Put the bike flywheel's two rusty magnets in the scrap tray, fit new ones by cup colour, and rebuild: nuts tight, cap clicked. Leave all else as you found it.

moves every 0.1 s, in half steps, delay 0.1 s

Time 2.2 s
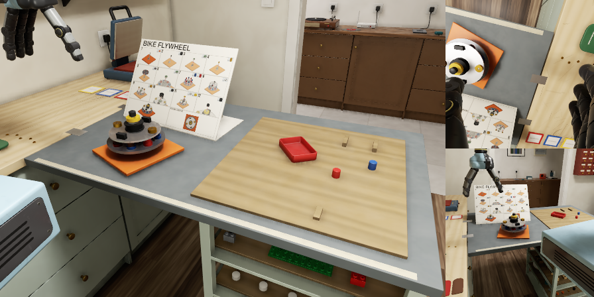C529 R380544469500600500404500529152t500408676i530590678m500590678r470590678e406418372

hold
Ri500503499r500503499
Ri500513494r500513494
Ri500520490r500520490
Ri500528482r500528482
Ri500522485r500522485
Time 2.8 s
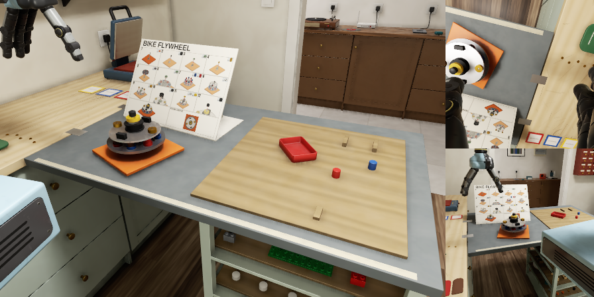C529 R380544469500600500404500529152t500408676i530605672m500590678r470605672e406418372

Ri500515489r500515489
Ri500508494r500508494
hold
hold
R518510500t500504500m500497500
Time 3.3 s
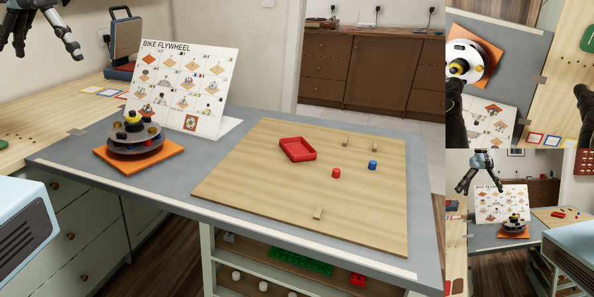C529 R380544469500600500404500529152t500407676i530624657m500590678r470624657e406418372

R545524501t500507500m500493500
R577542501t500510500m500490500
R599554500t500511500m500489500
R609560500t500510499m500490499
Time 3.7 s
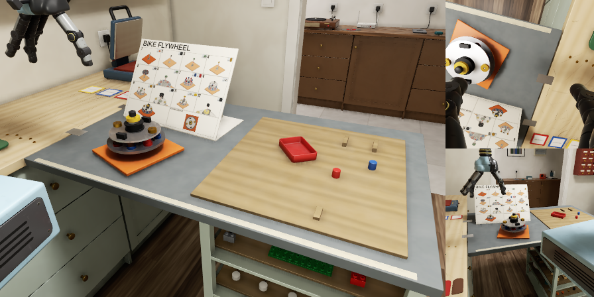C529 R389549470500600500404500529146t500414676i530623658m500583679r470623658e409419373

R612560500t500508499m500490499
R611560501t500506499m500490499
R611560501t500506500m500489500
R595552501t500507500m500489500
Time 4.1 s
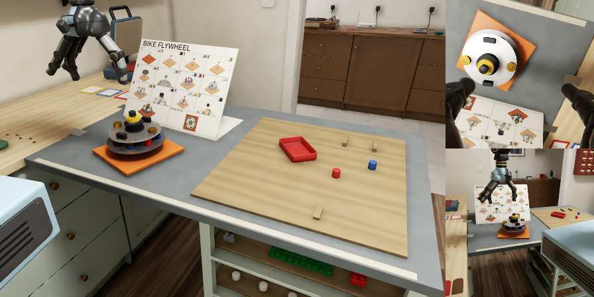C529 R413562470500600500404500529122t500425676i530623658m500570678r470623658e419423378

R572540499t500508500m500488500
R546524498t500508500m500488500
R523512499t500509500m500488500
Rt500509500m500488500
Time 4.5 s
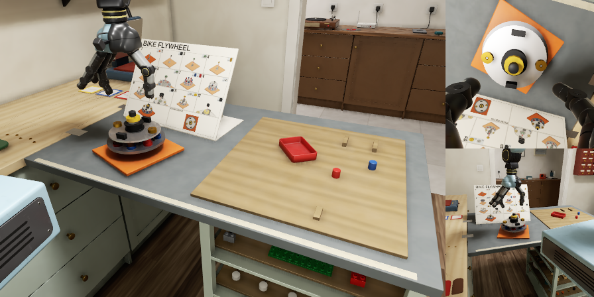C529 R429571470500600500404500529101t500432676i530623658m500556678r470623658e427426382

R501500502t500509500m500488500
Rt500509500m500488500
Rt500509500m500488500
Rt500509500m500488500
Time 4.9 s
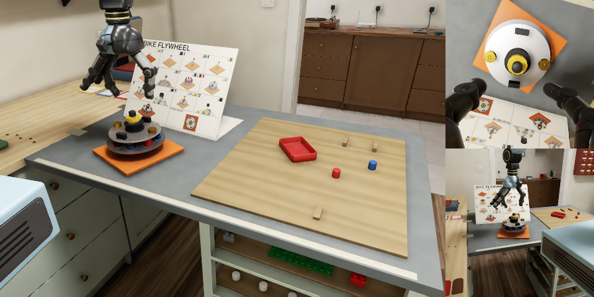C529 R430572470500600500404500529078t500441676i530623658m500542678r470623658e427427382

Rt500510500m500488500
Rt500511500m500489500
Rt500512500m500496500
Rt500512500m500496500
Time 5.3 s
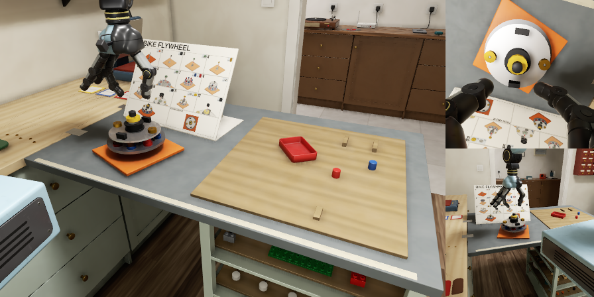C529 R430572470500600500404500529054t500452676i530623658m500529678r470623658e427427382

Rt500512500
Rt500512500
Rt500505500
Rt500508498i500499500m500487496r500499500
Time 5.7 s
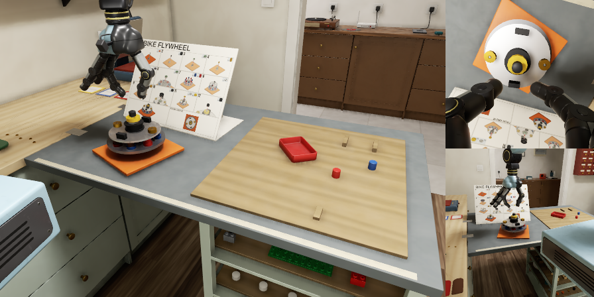C529 R430572470500600500404500529037t500465676i530623658m500525678r470623658e427427382

Rt500502500i500501499m500500501r500501499
Rt500505500i500502498m500502501r500502498
R500494500500502500500t500508498i500503497m500493498r500503497
R502484499500504500500t500503500i500505496m500503500r500505496
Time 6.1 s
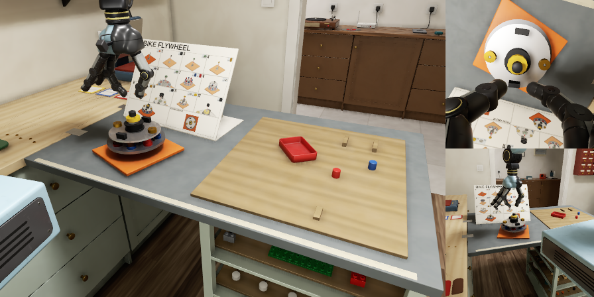C529 R430572470500600500404500529028t500470676i530621660m500522678r470621660e427427382

R502482499501516502500
R502490499500534503500m500507502
R499502498500548503500i500503497r500503497
R499508498503552503500
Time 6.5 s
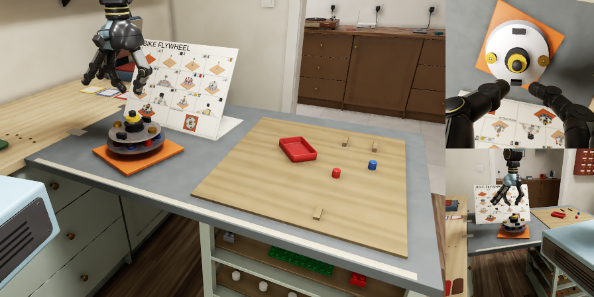C529 R430569470499600501409499542027t500473675i530623658m500523678r470623658e426425380

R500510497503552503500
R503510497503552503500i500503497r500503497
R502514499503550503500
R500512500503550503500
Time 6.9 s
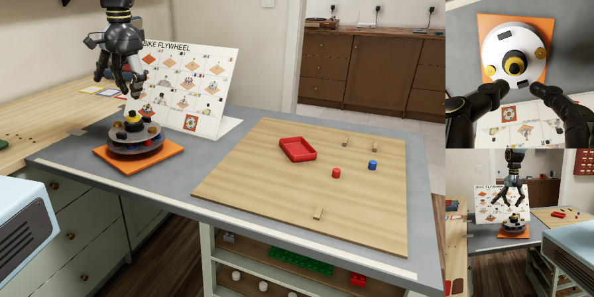C529 R430571470497600503432496573028t500473676i530622659m500524678r470622659e423425381

R500512497503552503500
R502514499503552500500
R500514497503552500500
R499514498503550500500
